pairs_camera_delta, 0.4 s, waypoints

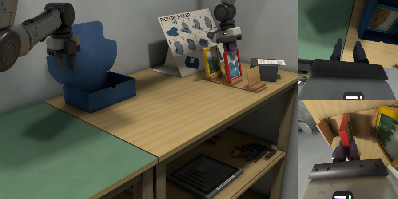R 351 -200 1445, 19 96 19, -67 -1 74, 14. L -276 -106 1119, 2 93 37, 67 -29 68, 32. Base. Camera 488, -2 -93 -37

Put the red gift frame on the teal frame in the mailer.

R: position x=-8 y=-33 z=-8 rotation rx=+0.0 ry=+0.1 rz=+0.0 grip=-13 | L: position x=+0 y=+0 z=+0 rotation rx=+0.0 ry=-0.1 rz=+0.1 | base forward=+0 left=+0 turn_left=+0.0
